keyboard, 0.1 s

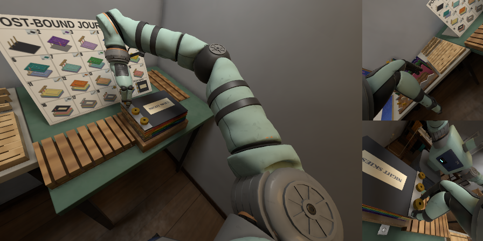R -116 291 348, -1 100 -1, 38 -1 -93, 17, tips 12 18 104, 12 60 106, 5 37 61. L -384 176 -75, 0 100 0, 68 0 -73, 81, tips 13 10 103, 18 -89 104, 3 -90 105. Base. Head -44 32. Camera 409, 16 69 71, 97 -22 0

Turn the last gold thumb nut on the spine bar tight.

R> q13 x1
